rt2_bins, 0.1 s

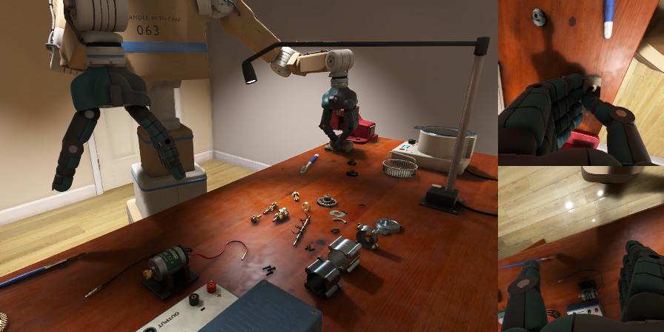R 661 -242 898, 0 0 -100, 0 100 0, 156, tips 0 -96 181, 43 93 184, 14 93 184, -14 93 184, -43 93 184. L 423 531 808, 7 5 -100, -83 -55 -9, 0, tips 0 15 181, 43 -8 184, 14 -8 184, -14 -8 184, -43 -8 184. Camera 1247 -300 1094, -83 46 -33, 48 87 0

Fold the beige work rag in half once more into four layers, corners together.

0 128 128 125 128 128 128 0 128 128 128 128 128 128 128 128 128 128 128 128 128 128 128 128 128 128 128 128 128 255 128 128 128 128 128 128 128 128 128 128 128 128 128 128 128
